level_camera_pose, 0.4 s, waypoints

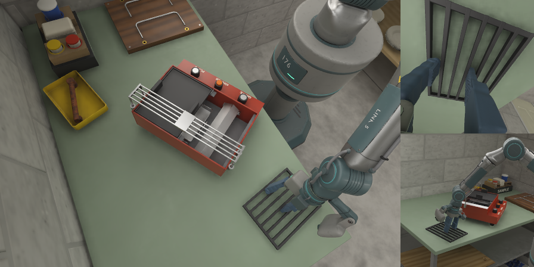R 313 699 61, -13 98 -17, 62 -5 -79, 55. Base. Camera 714, 7 92 39, 100 -7 0
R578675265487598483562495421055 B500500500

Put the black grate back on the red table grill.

R578665266487597482561494421045
